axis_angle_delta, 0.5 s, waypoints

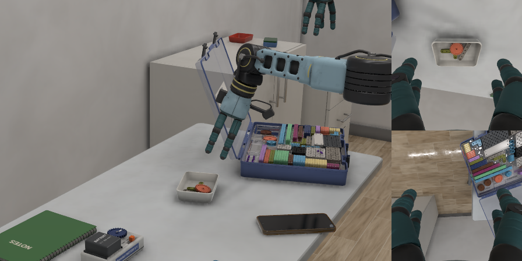R 557 -192 1092, 0 -1 -100, 6 100 -1, 112, tips 19 -66 131, 19 66 131, -19 66 131, -19 -66 131. L 589 385 890, 31 11 -94, -33 94 0, 112, tips 19 66 131, 19 -65 131, -19 -66 131, -19 65 131. Camera -76 1718 1413, 46 -83 -32, -87 -49 2

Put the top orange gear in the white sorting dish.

right position: 0.0 0.0 0.0; rotation: 0.86 -0.52 0.02 0.1
left position: -0.7 -0.2 0.3; rotation: -0.34 0.94 -0.01 0.6; thumb: 0.0 0.0 0.0; index: 0.0 -0.1 0.0; middle: 0.0 -0.1 0.0; ring: 0.0 0.1 0.0
